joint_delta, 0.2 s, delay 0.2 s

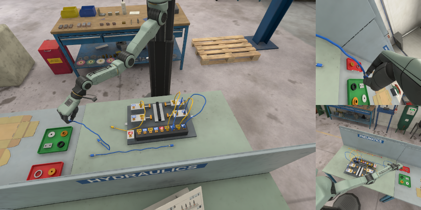R joints 30 59 42 -5 -46 -13, 852 -454 246, 16 -34 -93, 91 -31 27, 0, tips 19 43 148, 22 69 150, 8 54 76, -14 52 67. Torso joints 685. Base. Camera 1271 172 1033, -61 -9 -79, -14 99 -1

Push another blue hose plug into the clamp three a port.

R526408623664424422500t506537482i507464481m500501499r500500500
